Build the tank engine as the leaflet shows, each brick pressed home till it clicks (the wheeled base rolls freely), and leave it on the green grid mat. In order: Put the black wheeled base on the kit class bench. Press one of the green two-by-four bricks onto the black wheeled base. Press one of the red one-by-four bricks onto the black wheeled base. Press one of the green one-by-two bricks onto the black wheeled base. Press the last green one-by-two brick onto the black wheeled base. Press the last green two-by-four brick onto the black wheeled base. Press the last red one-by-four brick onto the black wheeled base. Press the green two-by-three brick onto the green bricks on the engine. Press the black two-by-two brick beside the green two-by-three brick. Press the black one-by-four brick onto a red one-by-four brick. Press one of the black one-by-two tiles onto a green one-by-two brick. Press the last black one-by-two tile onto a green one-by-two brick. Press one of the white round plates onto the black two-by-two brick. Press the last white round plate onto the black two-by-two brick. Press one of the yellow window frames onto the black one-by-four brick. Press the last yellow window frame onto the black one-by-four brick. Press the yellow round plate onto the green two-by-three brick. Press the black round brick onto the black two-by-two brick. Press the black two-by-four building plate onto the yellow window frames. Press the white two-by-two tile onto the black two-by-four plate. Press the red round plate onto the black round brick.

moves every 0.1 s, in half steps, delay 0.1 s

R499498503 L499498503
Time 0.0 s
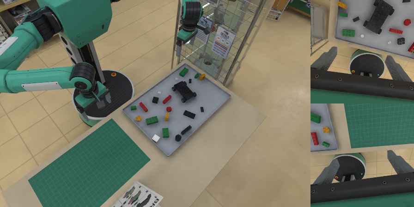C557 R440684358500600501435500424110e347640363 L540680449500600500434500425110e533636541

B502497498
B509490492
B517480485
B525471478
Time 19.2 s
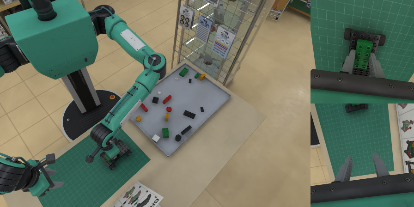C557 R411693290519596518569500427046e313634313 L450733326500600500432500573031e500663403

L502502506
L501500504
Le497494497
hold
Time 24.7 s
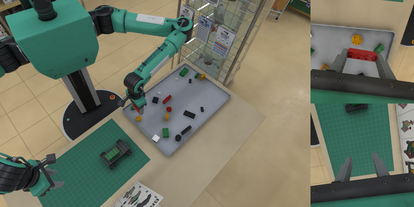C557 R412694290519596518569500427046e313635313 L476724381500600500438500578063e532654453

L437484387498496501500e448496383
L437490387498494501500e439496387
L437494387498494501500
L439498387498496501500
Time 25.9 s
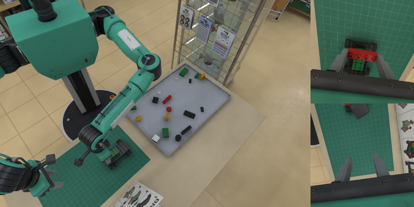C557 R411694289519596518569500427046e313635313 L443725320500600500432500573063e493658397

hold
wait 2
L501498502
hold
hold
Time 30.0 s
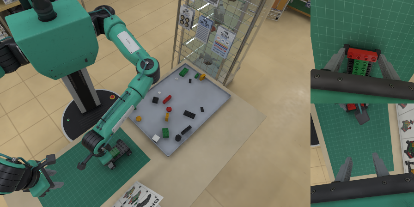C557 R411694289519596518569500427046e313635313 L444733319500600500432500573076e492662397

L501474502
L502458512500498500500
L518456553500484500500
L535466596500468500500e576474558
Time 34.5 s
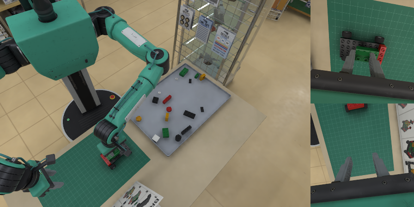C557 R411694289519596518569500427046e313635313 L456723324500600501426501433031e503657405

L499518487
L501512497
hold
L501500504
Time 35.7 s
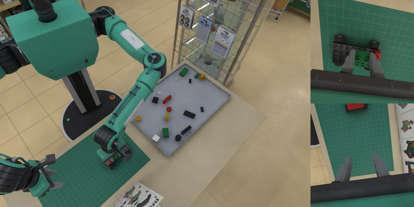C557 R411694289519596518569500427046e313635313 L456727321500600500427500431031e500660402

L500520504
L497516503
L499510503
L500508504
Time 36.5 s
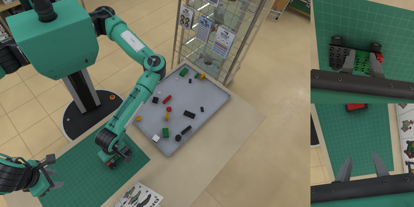C557 R411694290519596518569500427046e313635313 L455732321500600500428500431031e499663402

L501512504
hold
hold
L501504502
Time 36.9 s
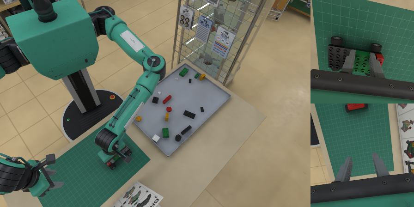C557 R411694290519596518569500427046e313635313 L455733321500600500428500431031e499664402

L501500502
hold
hold
hold
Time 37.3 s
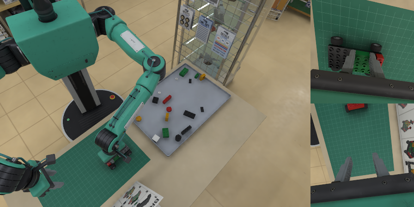C557 R411694289519596518569500427046e313635313 L455733321500600500428500431031e499664402

L501498504500500500510
L501498504500500500507
hold
hold
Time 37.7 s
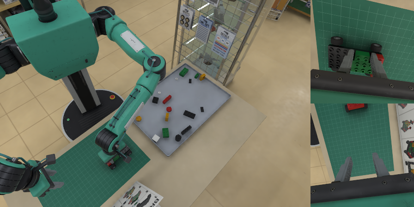C557 R411694289519596518569500427046e313635313 L456733321500600500428500431038e499664402

L499486503
L501466502
L514450518500504500500
L535444545500510500500e542464535
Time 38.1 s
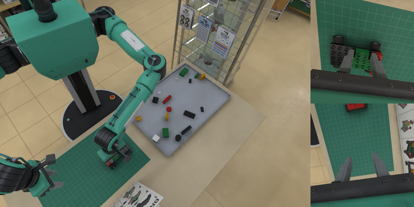C557 R411694289519596518569500427046e313635313 L456729321500600500427500431038e500662402

L558454572500514500500
L576474591500520500500
L584490600500526500492
L587494603500528500500e573492605
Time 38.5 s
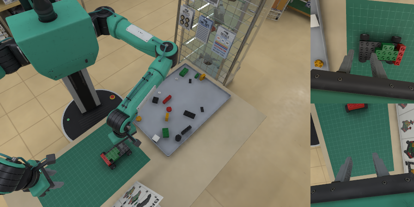C557 R412694290519596518569500427046e313635313 L469721338500600500419500441038e513656415

L586496604500530500500e566494609
Re506502498 L586496604502530499500e554498612
L586498606502532499500e549500616
Re508506499 L586498604502534499500e541502617
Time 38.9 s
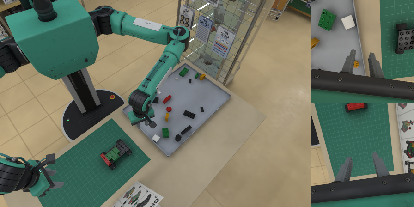C557 R411694290519596518569500427046e313635313 L488720360500600499408500461030e528655440

L586496604502534499500e531500617
L586502604502534499500e522506618
L585498602500534500500e513498622
L586500604500536500500e505504618
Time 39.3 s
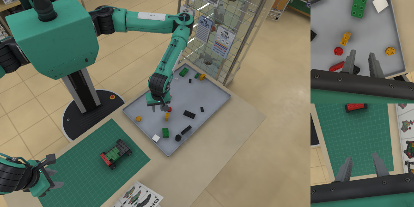C557 R412693290519596518569500427046e313634313 L507720383500600499401500487030e535655467

L585500602502536499500e498506615
L585500602502534499500
L583504603502534499500
L583502603502534499500
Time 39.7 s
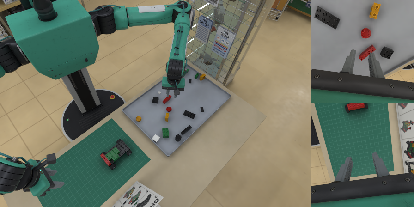C557 R412694290519596518569500427046e313635313 L526720405500600500401500513030e535656494

L583502603500534500500
L582502601500532500500
L584504600501530497500
L582506601501530497500
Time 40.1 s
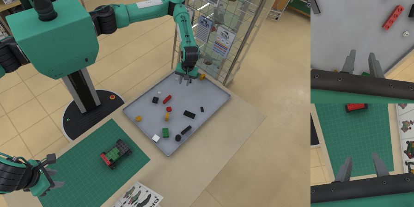C557 R412693290519596518569500427046e313635313 L544721428499600500407500538030e528657517

L582506601500528500500
L582508601500526500500
L573512589501522497500e478508537
L557514570501516497500e485508523
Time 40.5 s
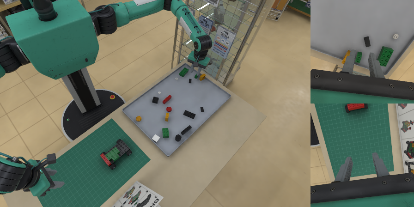C557 R412693290519596518569500427046e313635313 L563724450499600500417500556030e521657531

L538512548e492504512
L518510525500504500500e497500503
L506506510
L500502504
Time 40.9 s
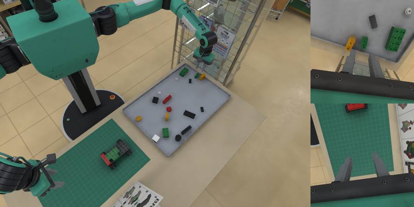C557 R412693290519596518569500427046e313635313 L570727459499600500421500561030e519658535

hold
hold
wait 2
L497496499
L495496498
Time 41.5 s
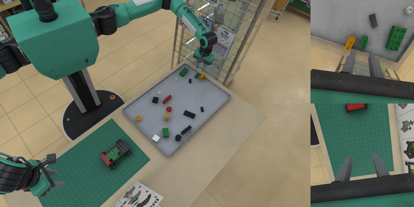C557 R412693290519596518569500427046e313635313 L570727459500600500421500561030e518658535

L495496498
hold
hold
L494518500
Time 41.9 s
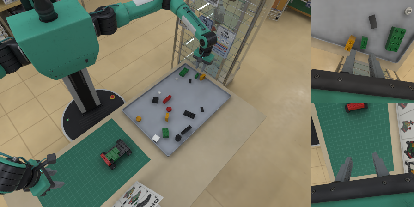C557 R412693290519596518569500427046e313635313 L570727459500600500421500561030e519658535

L490538502
L494548502
L496550501
L498536501
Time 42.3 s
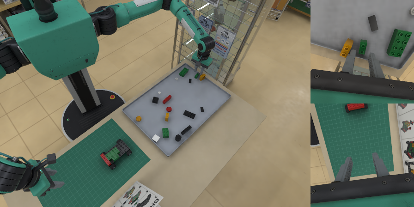C557 R412693290519596518569500427046e313635313 L569736459500600500421500561030e519659535

L498518501499500498470
L498506501
hold
hold
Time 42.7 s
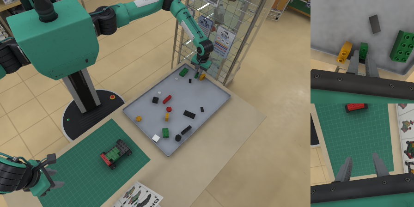C557 R412693290519596518569500427046e313635313 L569740459500600500421500561015e519659534

L497496499
L497488499
L498472501
L496438501
L497408497
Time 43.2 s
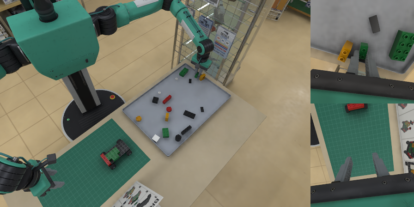C557 R412694290519596518569500427046e313635313 L569737459500600500421500561015e519659534

L501410470
L506436438
L509492417e543498428
Re504496500 L509544417e542498421
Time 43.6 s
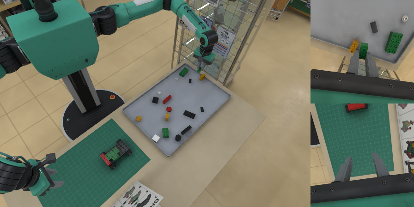C557 R412693290519596518569500427046e313635313 L569720452500600499421501561015e521658531

L505570447
L502566482
L496556501
L499540503
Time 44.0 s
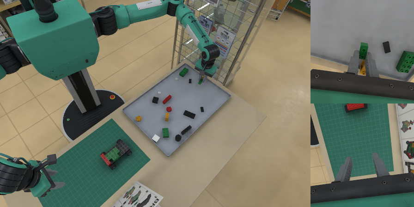C557 R412694289519596518569500427046e314635313 L571733440500600500421500561015e527659520

L498524501500500500500
L497514499
hold
hold
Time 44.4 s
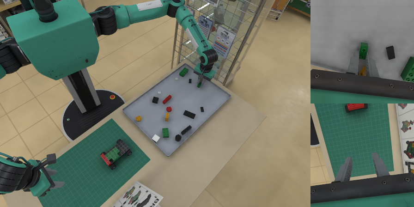C557 R412694290519596518569500427046e313635313 L571740440500600500421500561015e528660518

hold
hold
L499498503
hold
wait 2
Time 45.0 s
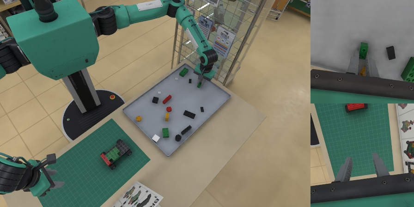C557 R412693290519596518569500427046e313635313 L571740440500600500421500561015e528660519

L499498503500500500516
hold
L498498501
hold
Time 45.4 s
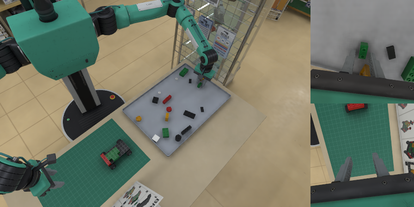C557 R412693290519596518569500427046e313635313 L571740440500600500421500561031e528660519

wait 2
L496480501
L496452501
L498436501500488500500
L496438500500470500500
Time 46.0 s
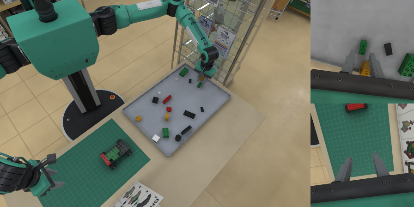C557 R412693290519596518569500427046e313635313 L571734441500600500420500560031e527659520

L495456498500450500500
L495478498500434500500
L495492498500426500500
L494498500500422500500
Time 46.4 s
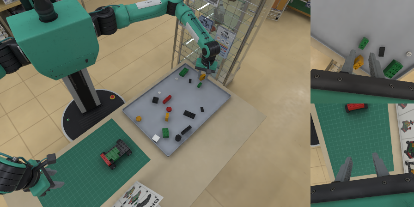C557 R412693290519596518569500427046e313635313 L571726440500600500402500522031e526659521

L494498500500422500515
L495498498500422500500e504496494
L495498498500424500500
L495498498500424500500
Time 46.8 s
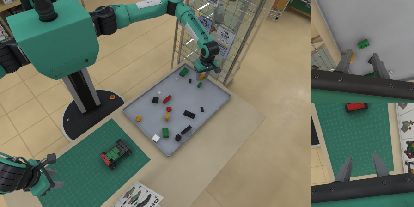C557 R412693290519596518569500427046e313634313 L570726440500600500407500463046e526658521

L493498498500430500500
L493498498500444500500
L496500500500462500500
L498500501498478501500
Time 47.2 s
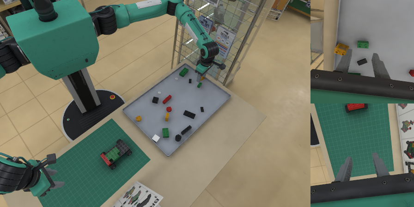C557 R412694290519596518569500427046e313634313 L569726439500600500434501425046e527658521

L498498501498490501500
hold
hold
L496518500
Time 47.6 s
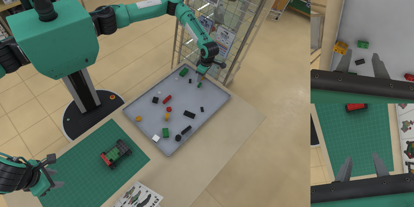C557 R412693290519596518569500427046e313634313 L569727439500600500440500420046e526659521

L496540500
L498550501
L498550501
L498536501e508500486
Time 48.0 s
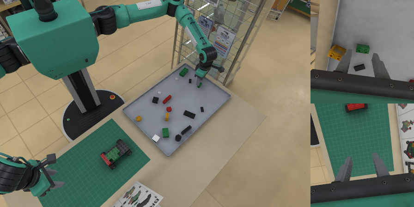C557 R412693290519596518569500427046e313634313 L569736439500600500439500420046e527660520

Re504506499 L498518501500500500460
L498504501500500500460
L496500501500500500460
L498496501499500498490
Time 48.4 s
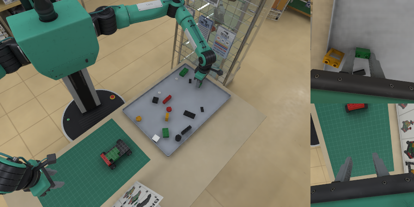C557 R412694290519596518569500427046e313635313 L569740439500600500439500420031e528660519

L498498501500500500490
L498496501500500500490
L498488501
L498460501
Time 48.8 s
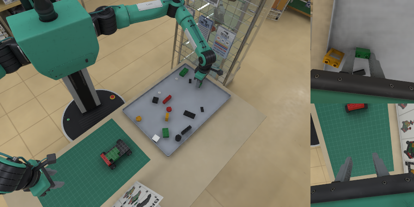C557 R412693290519596518569500427046e313635313 L569740439500600500439500420031e527660519

L493430498
L474418482
L453422462e507486484
Re504496500 L428446438502502499500e515486466
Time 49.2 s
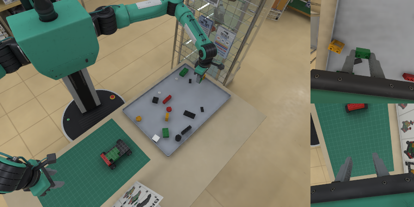C557 R412693290519596518569500427046e313635313 L565725436500600499440500420031e527659521

Re504506499 L407474420500504500500
L400488414500504500500
L398492413501504502500
L396494416501504502500
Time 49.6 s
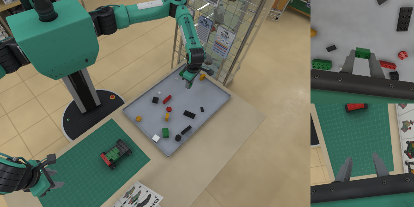C557 R412694290519596518569500427046e313635313 L546720419501600500438501422031e530656512

L398494415498504501500
L398494415498504501500e517494405
L398496413500504500500e515488400
L398496413500506500500
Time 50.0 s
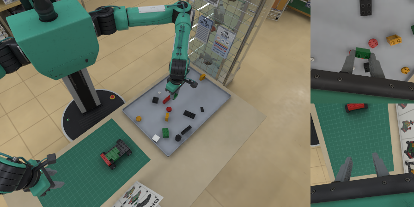C557 R412694290519596518569500427046e313635313 L524719400500600500435500424031e535656494

L398498415
L398498415498504501500
L398500415498504501500e488498380
L399500417498504501500e479498379
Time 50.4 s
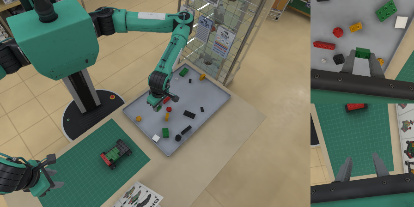C557 R412694290519596518569500427046e313636313 L502719380501600500433501426031e535655469

L398500415498506501500e470498379
L400504414e462506380
L400500414498504501500e451502380
L399504417498504501500e445504386
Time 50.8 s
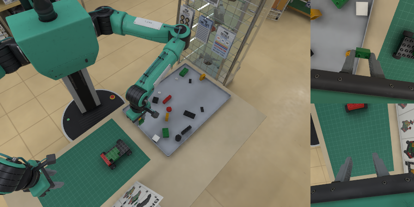C557 R412693289519596518569500427046e313635313 L480720361500600500430500428031e529654443

L400504419500504500500e438512391
L404506419498504501500e432512398
L409512426498504501500e430514409
L425510439e437514426
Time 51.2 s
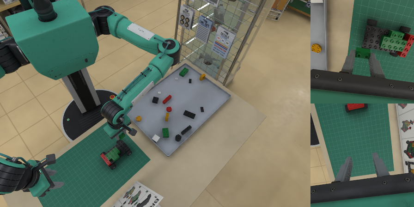C557 R411694290519596518569500427046e313635313 L458722342500600500428500430031e515656418

L442510452e448512445
L462512468e462510463
L475512480
L487510490
